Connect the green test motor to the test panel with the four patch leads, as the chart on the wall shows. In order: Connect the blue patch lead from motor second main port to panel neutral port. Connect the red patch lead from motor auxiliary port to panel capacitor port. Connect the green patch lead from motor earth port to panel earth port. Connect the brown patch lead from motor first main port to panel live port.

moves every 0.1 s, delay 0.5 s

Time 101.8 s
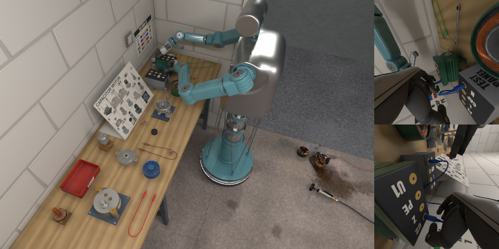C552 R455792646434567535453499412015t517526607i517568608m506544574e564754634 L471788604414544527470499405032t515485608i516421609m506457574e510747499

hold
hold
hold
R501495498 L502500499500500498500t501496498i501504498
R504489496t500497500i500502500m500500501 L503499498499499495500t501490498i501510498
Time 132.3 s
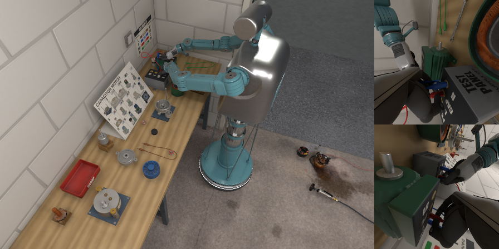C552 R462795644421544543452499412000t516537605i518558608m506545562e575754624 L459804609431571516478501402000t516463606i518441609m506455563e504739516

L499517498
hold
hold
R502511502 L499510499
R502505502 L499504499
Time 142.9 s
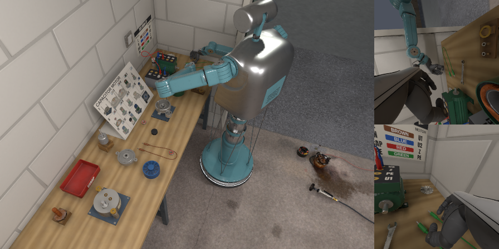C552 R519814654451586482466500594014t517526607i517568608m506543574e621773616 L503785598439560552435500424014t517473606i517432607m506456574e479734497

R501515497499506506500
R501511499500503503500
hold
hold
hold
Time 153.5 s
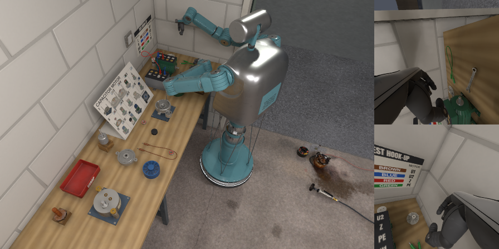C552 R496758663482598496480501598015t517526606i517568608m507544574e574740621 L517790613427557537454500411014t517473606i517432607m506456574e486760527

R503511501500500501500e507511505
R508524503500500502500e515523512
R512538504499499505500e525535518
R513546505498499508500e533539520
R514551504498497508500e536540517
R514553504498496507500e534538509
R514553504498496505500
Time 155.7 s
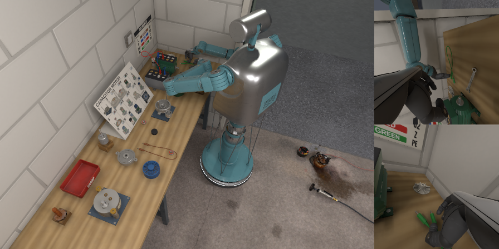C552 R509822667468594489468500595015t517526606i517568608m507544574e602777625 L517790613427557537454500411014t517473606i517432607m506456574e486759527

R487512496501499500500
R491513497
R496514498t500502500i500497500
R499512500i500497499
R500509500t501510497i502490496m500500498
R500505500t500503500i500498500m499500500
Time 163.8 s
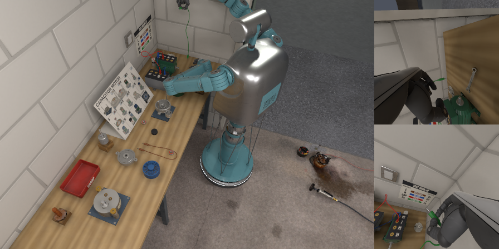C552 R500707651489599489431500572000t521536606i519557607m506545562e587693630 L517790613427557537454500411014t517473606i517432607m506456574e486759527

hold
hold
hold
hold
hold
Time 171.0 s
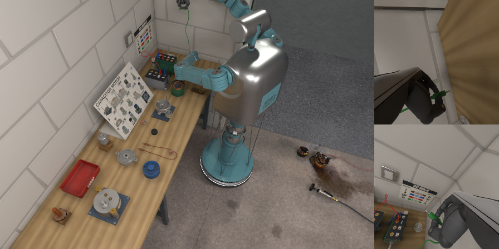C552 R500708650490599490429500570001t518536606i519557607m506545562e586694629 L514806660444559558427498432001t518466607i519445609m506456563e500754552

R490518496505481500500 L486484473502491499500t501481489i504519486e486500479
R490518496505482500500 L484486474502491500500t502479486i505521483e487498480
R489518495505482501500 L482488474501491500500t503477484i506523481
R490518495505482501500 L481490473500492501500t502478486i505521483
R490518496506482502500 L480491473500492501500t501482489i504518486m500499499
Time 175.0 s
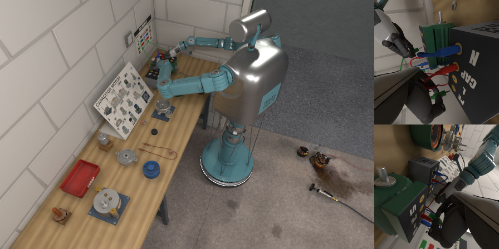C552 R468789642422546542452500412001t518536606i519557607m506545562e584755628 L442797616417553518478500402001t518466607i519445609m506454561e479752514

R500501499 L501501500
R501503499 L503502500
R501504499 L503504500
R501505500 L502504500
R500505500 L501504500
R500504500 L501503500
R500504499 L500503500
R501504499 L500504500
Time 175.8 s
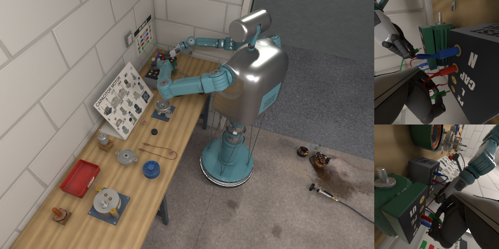C552 R468790642422546542452500412001t518536606i519557607m506545562e585756628 L443798616417553518478500402001t518466607i519445609m506454562e479753514

R502503498 L500504499
R504502498 L500504499
R503502498
Rt502511494i503487491 Lt502484491i504517489
R500502500t502514492i503485489 L499502500t502481489i504519487
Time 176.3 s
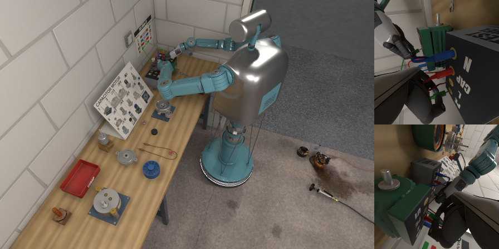C552 R469792642422546542452500412001t518536606i519557607m506545562e585757627 L443800616417553518479500402001t518466607i519445609m506454562e480754514

Rt503516491i504483488 Lt503479487i505521485
Rt503519489i504482486 Lt503477485i505523482
Rt504521487i505480484 Lt503475483i506524480
Rt504522486i505479483 Lt504474482i507525479
Rt504523485i505477482 Li506525479
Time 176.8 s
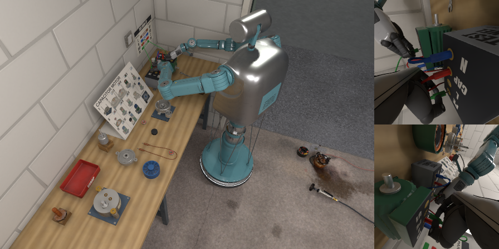C552 R470792641422545543452500412001t517536606i519557607m506545562e586758628 L443800616417553518479500402001t518466607i518445610m506454562e480755514

hold
hold
hold
hold
R502502498 L499502499498500492500
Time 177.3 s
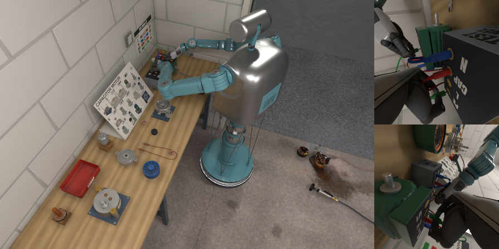C552 R470792641422545543452500412000t517536606i519557607m506545562e586758628 L443800616417553518479500402001t518465607i518445610m506454562e480755514

R504504497 L498504499496500486500
R503508497 L499507499497500489500t503475483i506524480
R502513499 L500511499t503475482i506525479
R502517499 L501515498t504474481i507526478
R502519500 L500519498
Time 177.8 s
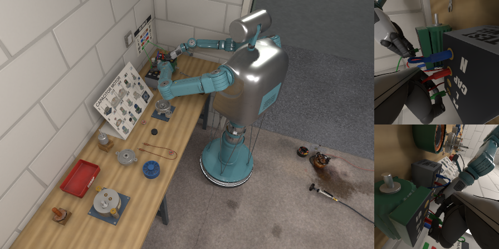C552 R470792641422545543452500412000t517536606i519557608m506545562e586758628 L443800616421559518478500402001t518465607i518445610m506454562e479753514

R501521500 L499522499
R500521500 L499521500
R500518501e499502498 L499522498
R502518502t507524484i505478483e502501502 L499521496
Re502502501
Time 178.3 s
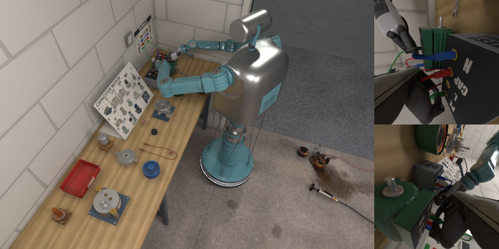C552 R470795640421544543452500412000t514536606i519557608m506545562e586760626 L443803616425564517478501402001t516465607i518444610m506454562e479752516

R501517501 L499518498
hold
R500516501
hold
hold
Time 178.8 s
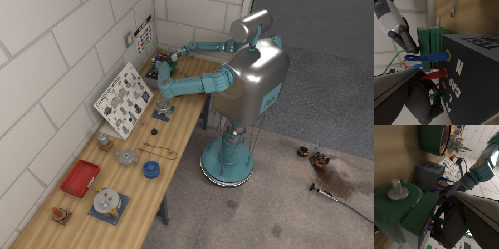C552 R471797640421544542452499412000t513537605i518557608m506545562e586759626 L443805615425563518478502402000t514465606i518444610m506454562e480753515

hold
R500510501 L499511498
R500504501 L499505498
R500500501 L499501498
R500498501 L499499498
hold
L499499498
hold
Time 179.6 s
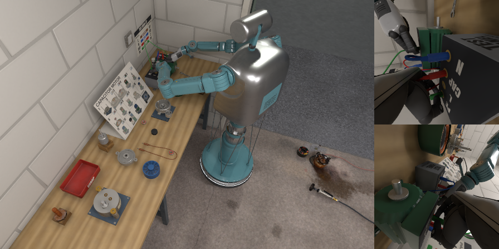C552 R471797640421545542452499412000t513537605i518557609m506545562e586759627 L443804615425564517478501402000t514465606i518444610m506454562e479753515

R501500501t505518489i504482487 L500501498i507526478
Rt501506497i501493497 Lt504481488i504519484m500501503
Rt500499500i500501500 Lt502495497i501502494m500501506
Rt500498500 Lt501507501i499490497m500502510
Rt500498500i500502500 L500501499t501510501i498488497m500500507
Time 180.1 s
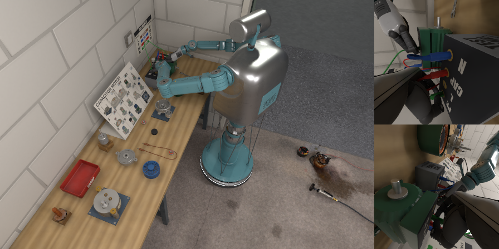C552 R471796641422546542452500412000t514537606i519557609m506545562e587759628 L443804615425564517478500402000t516465607i518444610m506454562e479752515

Rt500497500i500502499 Lt501512502i498488499m500500503
R500501500t500494501i499506499m500499502 Lt500506500i499495500m500500502
Rt502490502i499510499m500498506 Lt500501499m500500503
Rt503493502m500498507
Rt503497500i500504500m500499507
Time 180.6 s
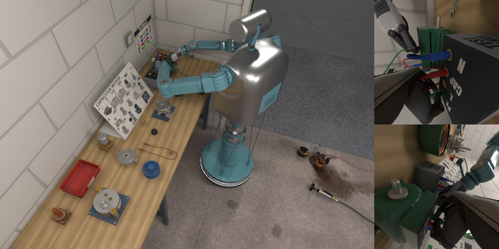C552 R471796641422546543452500412002t514535606i518559609m506545562e587759628 L443804615425564516479500402007t517469607i518437607m506456571e479752515

R500500499t502500499m500500506 Lm500500502
R501498499i500498500m500500505 L501499500
R504495498t500497500i499502500 L503497499t500504500i500497500m499500501
R508491496t499491500i498508499e512494517 L507493498t499509501i499492500
R512486494t498488502i498511501e516489523 L510489497t499511502i499489502m500500499
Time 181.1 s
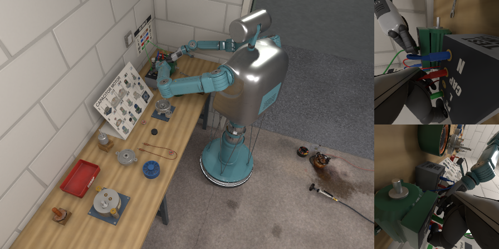C552 R471796641422546543452500412015t516526607i517569608m506543569e587759628 L443804615425564516478500402015t517474606i517432607m507456574e479752515

R516482492t499491502e519482527 L514486497i499492502
R520478489 L517483497
R522476488 L519481496
R523476487 L519481496
R520479488 L517484496e497491496
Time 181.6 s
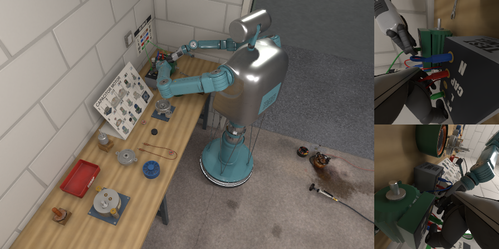C552 R473793639422546543452500412022t516521607i517573608m506543574e592756635 L445802614425564516478500402022t517479607i517427607m506456575e478751513

R516482491 L514486497
R501501501500500500500 L498502503
Li499500499
hold
hold
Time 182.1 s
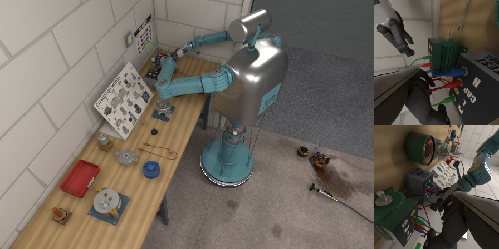C552 R484782633422545542453501412031t516515609i516579609m506543574e602747646 L454793612425564516478500402031t516485608i516421609m506456574e477748510

hold
hold
Re501508497
Re502519493
R500501501e502525491
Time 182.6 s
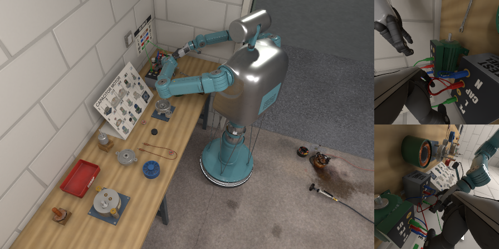C552 R484781633422545542453501412031t516515609i516579609m506543574e602747646 L454793612425564516479500402031t516485608i516421609m506456574e477748511

Re501525489
Re500525487
Re500525485
Re499524483 Lm499501500
Re498519485
hold
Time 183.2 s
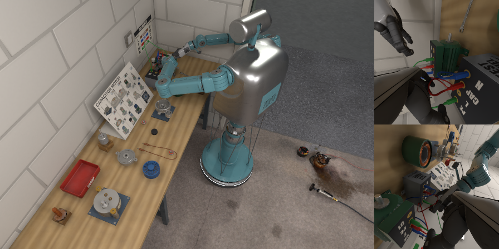C552 R484782633422545542453501412031t516515609i516579609m506543574e603756642 L454793613425564516479500402031t516485608i516421609m506456574e477748511

hold
hold
Lm501500500
Re498510490
Re496518481
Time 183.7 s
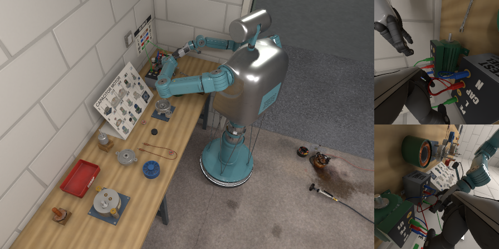C552 R484782633422545542453501412031t516515609i516579609m506543574e602766635 L454793612425564516479500402031t516485608i516421609m505457574e477748511

Re494521476 Lm500499500
Re493519475
Re491517474
Re490514472
Re489512471
Re489509473
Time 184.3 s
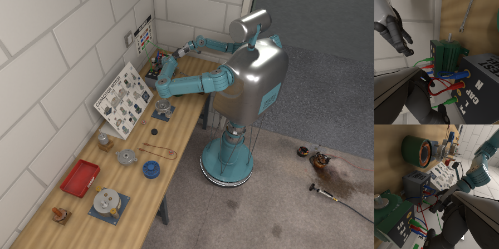C552 R484781633421545542453500412031t516515609i516579609m506543574e601772629 L454793612425564516479500402031t516485608i516421608m506457574e477748511

hold
hold
hold
R500500500 Lm500501500
hold
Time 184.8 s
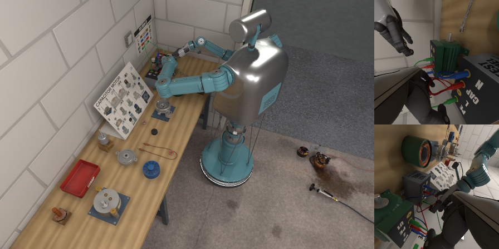C552 R484781633421545542453500412031t516515609i516579609m506543574e595779615 L454793612425564516479500402031t516485608i516421609m506456574e477748511

Rt500501499i500499499 Lt500499499i500501499
R502496499t501506498i501494499 L503497498t501494498i501507499
R505490499t501507499i501496500e504499508 L506493495t501493499i501505500
R510481498t500498501i500502501e509497517 L511487492t500502501i500498501
R514473497e512493524 L516482490t499505501
R519465495t499495501e514488530 L521476487i499494501
R522457493e515482535 L525471483
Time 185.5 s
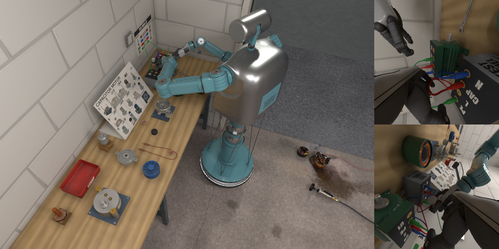C552 R484780633422545542453500412027t516518607i516576608m506543574e595779614 L455792612425564516478500402027t516482607i516424608m506457574e477748510

R517464498497503497500e509479531 L528468481
R508478505492508494500e500478522 L528468481i500501500
R500490510489512492500e495479516 L527468482
R496496512489514492500e494479514 L527468481
R496499513489515492500e494478513 L521476485
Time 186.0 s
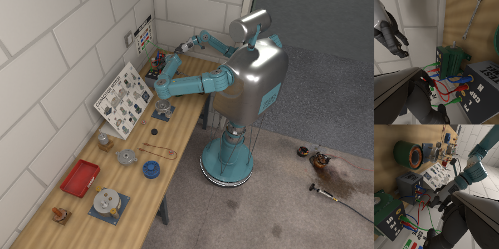C552 R492765631422545543452501412032t516515609i516579609m506543574e602775627 L464782606425564517478500402032t516485608i516419609m506457574e475744505

R496500513489515493500e494480509 L511487492
R496500511489515494500e491487502 L503495495
R497500510489515494500 L501498494500500499500
R498500509489516494500 L499499493
R498499509489516495500t500501499i500499499 L497500493500500499500t500498499i500501498
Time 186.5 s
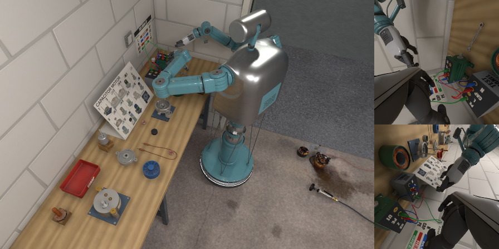C552 R494760636441564549432493427032t516515608i516579609m506543574e600763636 L478765596425564517478500402032t516486608i516420609m506457574e474738502

R498499509490516496500t501506498i501493498 L496502494499500498500t501493498i501507498
R498499508490516496500t501511498i501488499 L495503494t501488499i501512499
R499499507490516496500t500503500i500497499 L495503494t500496499i500504499m500500499
R499499507491517496500t500499500i500499500 L495503494500500499500t500502500i500501500m500499500
R500499507491517497500t500500499i500497500 L495503495t500501500i500503500
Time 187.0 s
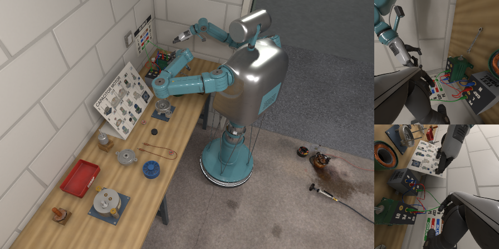C552 R493760641460578549415489448031t516515608i516579609m506543574e594758636 L478764593426565516478500402031t516485608i516421609m506457574e473737499

R500499506491517498500 L495503495500499499500t501499500
R500499505491517498500t501503499 L495503495500499499500t500497500
R500498504491517498500t501505500 L495503495500500499500t500495500i500502500
R501498504492517498500t500507499i501493497m500500499e492489498 L495503495500500499500t500492498i501508497m500500499
R501499503492517498500t500499501i500499500m500501500e494487501 L495503495500500498500t500501500i500501500m500501500
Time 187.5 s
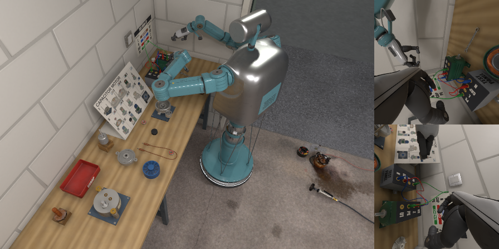C552 R494760645481589542403488481021t516521607i517571608m506543574e588754633 L475766590427567516479500402021t516479607i517429608m506456574e474736494

R501498504492518499500t500499500i500499500e496485503 L495504495t500501500i500501500
R501498503492518499500t500499500i499503501m500500501e496485502 L494504495t500501501i499496501m500500501
R501497502493518500500t500502500i500502500e496485502 L495503496500499499500
R502498501493518500500e496486502 L496503496499499498500
R502498502493518500500e496486501 L496503497
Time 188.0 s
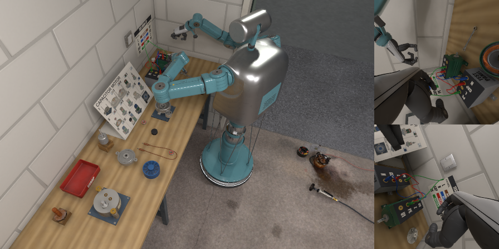C552 R494760647495595532401491511012t517527606i518564607m506543573e584750631 L473768587429568516479500402011t517473606i518436606m506456574e474736490

R502497501494519500500e496484501 L496502498500500499500
R502497500495518500500e496483501
R502498500495516500500e497484501
R502498500495514501500 L500500500
R502498500496513501500e498488500
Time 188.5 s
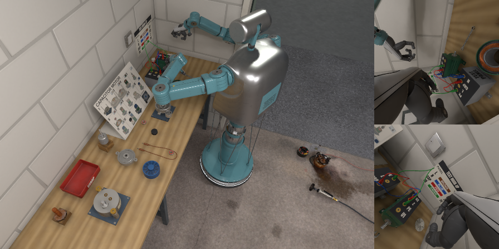C552 R496759648504598517412495547014t517527606i517568607m506543574e582742632 L470770585430570514480500402014t517474607i517432608m506456575e475736487

R501498499498509500500
hold
hold
hold
B500501501
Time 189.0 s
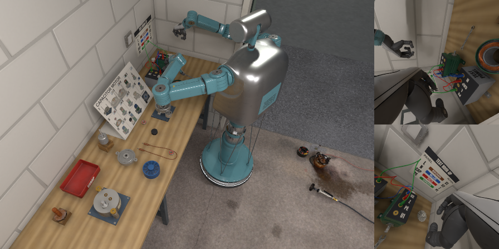C552 R497758647507599508428499569014t517527606i517568607m506543574e580735632 L470770585431570515480500402014t517474607i517432608m506456575e475736486

B498505504
B494513510
B490522517
B487530523
B484537528
B480543533
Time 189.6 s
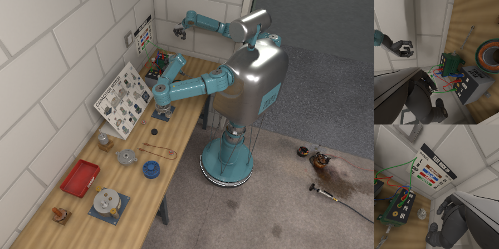C552 R496758646507599508429500570014t517527606i517568607m506543574e579733631 L469770584430570514480500402014t517474607i517432608m506456575e475736485

B477548538
B475553542
B474557545
B472559547
R500500500 B471561548
